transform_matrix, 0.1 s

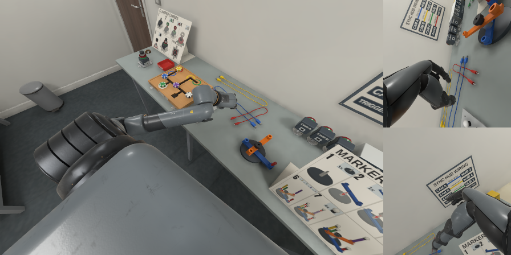R 494 -276 501, 59 67 -45, 70 -70 -12, 96, tips 17 -13 122, 29 106 123, 6 107 125, -18 107 121. L 569 171 136, 53 17 -83, -57 80 -19, 21, tips 17 -21 124, 26 -72 125, 6 -44 74, -13 -40 66. Base. Head 37 57. Camera 105 42 631, 43 33 -84, 61 -79 0
right matrix: 0.399 0.700 0.592 0.494 0.245 -0.704 0.667 -0.276 0.884 -0.121 -0.452 0.501; gripper: 0.096; thumb: 0.017 -0.013 0.122; index: 0.029 0.106 0.123; middle: 0.006 0.107 0.125; ring: -0.018 0.107 0.121
left matrix: -0.635 -0.565 0.526 0.569 -0.569 0.803 0.175 0.171 -0.522 -0.189 -0.832 0.136; gripper: 0.021; thumb: 0.017 -0.021 0.124; index: 0.026 -0.072 0.125; middle: 0.006 -0.044 0.074; ring: -0.013 -0.040 0.066
base: 0.000 0.000 0.000
head: 0.654 1.002

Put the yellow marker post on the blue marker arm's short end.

right matrix: 0.399 0.700 0.593 0.494 0.245 -0.704 0.666 -0.276 0.883 -0.121 -0.453 0.500
left matrix: -0.561 -0.659 0.502 0.585 -0.637 0.730 0.247 0.220 -0.530 -0.181 -0.829 0.138; ring: -0.013 -0.041 0.066
